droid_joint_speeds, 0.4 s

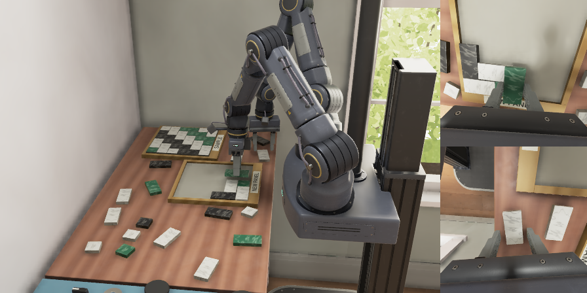R joints 33 20 4 140 -64 21 -68, 253 -313 42, 0 0 -100, 99 16 0, 52. L joints -53 59 -5 98 -18 45 64, 332 -104 57, 0 11 -99, -1 -99 -11, 39. Torso joints 528. Base. Camera 189 1340 864, 12 -89 -44, -99 -13 -2

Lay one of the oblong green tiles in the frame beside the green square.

[0.00, 0.00, 0.00, 0.00, 0.00, 0.00, 0.00, 0.53, -0.05, 0.07, 0.01, -0.08, 0.02, 0.03, 0.04, 0.72, 0.000, 0.000, 0.000, 0.000]
